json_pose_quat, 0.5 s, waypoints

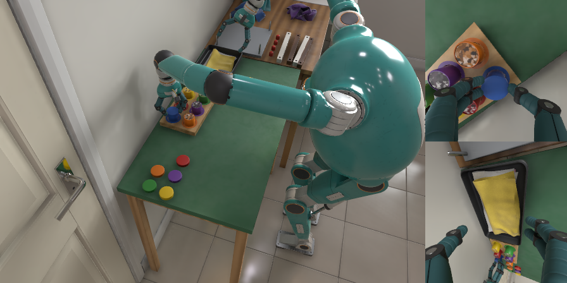R 533 -271 137, 40 32 -86, -92 14 -38, 100, tips 0 -59 146, 12 58 147, -12 57 147. L 635 148 66, -1 -3 -100, 71 70 -3, 38, tips 0 27 144, 12 -27 146, -12 -29 146. Base. Camera 181 1010 1009, 21 -62 -76, -94 -33 1
{"right": {"position": [0.533, -0.271, 0.137], "rotation": [0.265, -0.657, 0.706, -0.021], "gripper": 0.100, "thumb": [0.000, -0.059, 0.146], "index": [0.012, 0.058, 0.147], "middle": [-0.012, 0.057, 0.147]}, "left": {"position": [0.635, 0.148, 0.066], "rotation": [0.001, -0.385, -0.923, 0.016], "gripper": 0.038, "thumb": [0.000, 0.027, 0.144], "index": [0.012, -0.027, 0.146], "middle": [-0.012, -0.029, 0.146]}, "base": [0.000, 0.000, 0.000]}

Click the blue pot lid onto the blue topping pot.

{"right": {"middle": [-0.012, 0.058, 0.147]}, "left": {"rotation": [0.002, -0.385, -0.923, 0.016], "gripper": 0.059, "thumb": [0.000, 0.041, 0.145], "index": [0.012, -0.040, 0.146], "middle": [-0.012, -0.040, 0.146]}}
